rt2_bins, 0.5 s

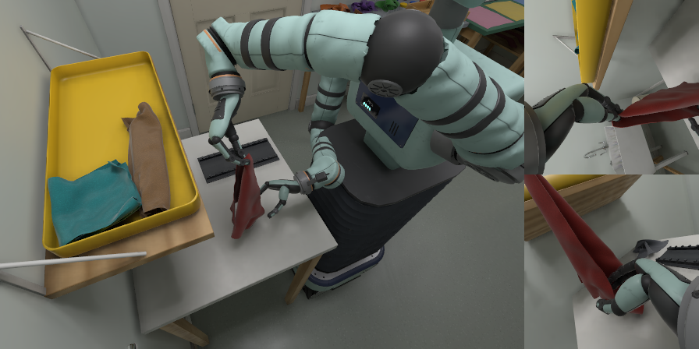R 432 45 116, 79 56 -26, 58 -82 0, 30, tips 13 18 104, 18 60 106, 3 61 105. L 476 34 327, -37 53 -76, -82 -57 0, 0, tips 14 -40 105, 23 -41 105, 5 -41 106. Base. Camera 583 335 709, -26 -53 -80, -91 41 3

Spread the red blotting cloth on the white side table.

0 134 131 127 128 127 128 160 128 128 128 128 128 128 128 128 128 128 128 128 128 128 128 255 128 128 128 128 128 128 128 128 128 128 128 128
